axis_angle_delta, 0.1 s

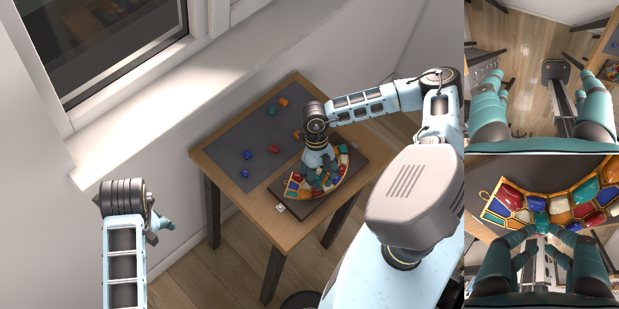R 288 -281 57, -36 19 -91, -47 -88 0, 18, tips 18 -16 132, 19 18 131, -19 13 130, -19 -13 130. L 457 220 390, 0 0 -100, 0 -100 0, 112, tips 19 66 131, 19 -66 131, -19 -66 131, -19 66 131. Base. Camera 131 406 1366, 27 -41 -87, -81 -58 2

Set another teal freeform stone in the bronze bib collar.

right position: 0.0 0.0 -0.7; gripper: 0.4; thumb: 0.0 0.4 -0.1; index: 0.0 -0.7 -0.2; middle: 0.0 0.0 0.0; ring: 0.0 0.0 0.0
left position: 0.0 0.0 0.0
base: 0.0 0.0 0.0
